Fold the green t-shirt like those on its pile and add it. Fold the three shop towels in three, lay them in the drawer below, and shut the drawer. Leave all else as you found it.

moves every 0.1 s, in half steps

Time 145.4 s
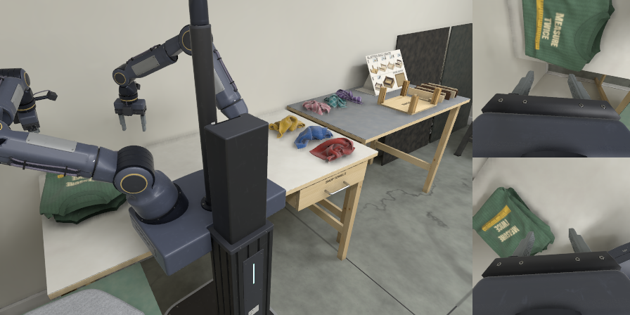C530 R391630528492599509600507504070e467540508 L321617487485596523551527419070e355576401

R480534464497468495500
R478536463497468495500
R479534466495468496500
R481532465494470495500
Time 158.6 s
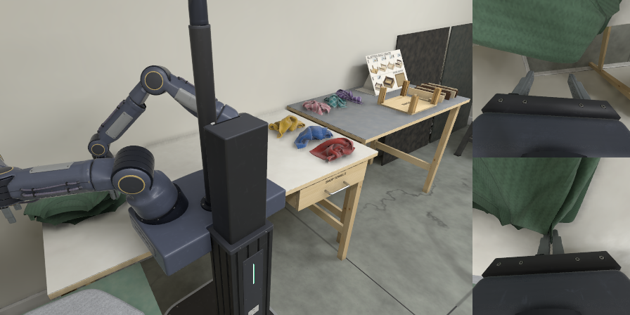C530 R376680482500600500565500576005e434569497 L286687467500600500534500406070e343615413

L518500506
L524498508
L530498511
L534498511
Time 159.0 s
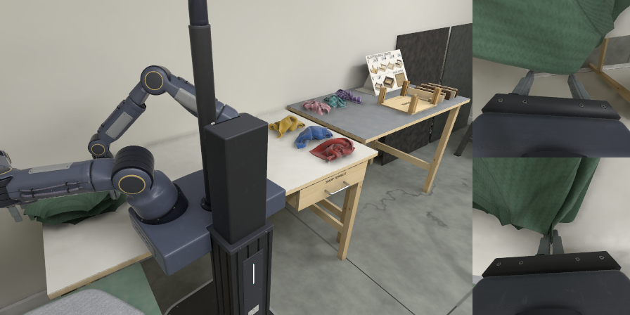C530 R376680482500600500565500576005e434569497 L291687469500600500533500406070e343615411

L537498511
L539498512
L537498511
L533498510
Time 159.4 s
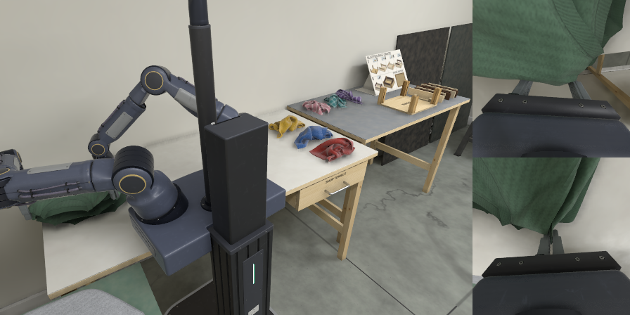C530 R376680482500600500565500576005e434569497 L299687471500600500534500406070e344614408

L528498507500498500500e501504493
Re502504501 L525498504500496500500e501506493
R504498501 L524498501500494500500
R503498502 L523496503501494498500
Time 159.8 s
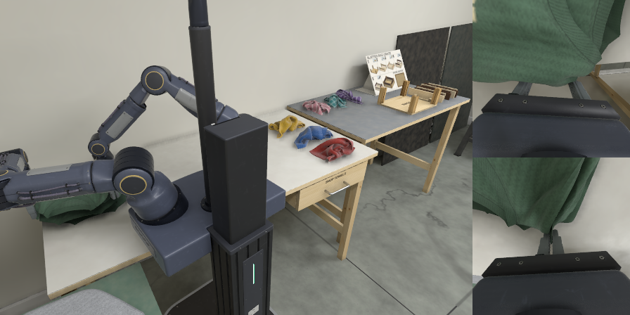C530 R377680482500600500565500576005e434569497 L304687472500600500537500407070e344614406

R505502504 L520498503501494498500
R503500505 L520498503500492500500
R505500506 L520498500500492500500
R506498505 L520498498500492500500
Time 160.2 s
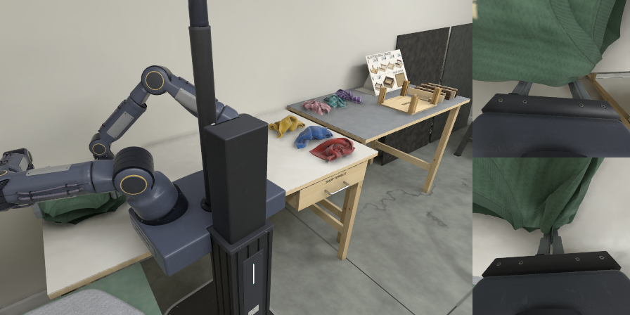C530 R377680484500600500565500576005e434569498 L307687472500600500542500409070e344613405

R506500505 L517498498500492500500
R505500506 L517498498500494500500
R505500506 L515498497500494500500
R505498506 L514498495500494500500
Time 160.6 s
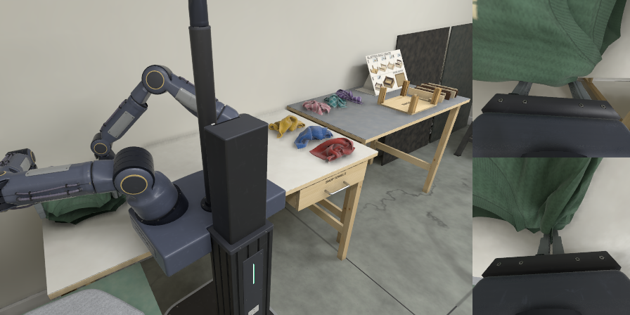C530 R378681485500600500565500576005e434569498 L310687472500600500546500411070e345613403

L508498496500496500500
hold
hold
hold
R503500502 L510498500500498500500
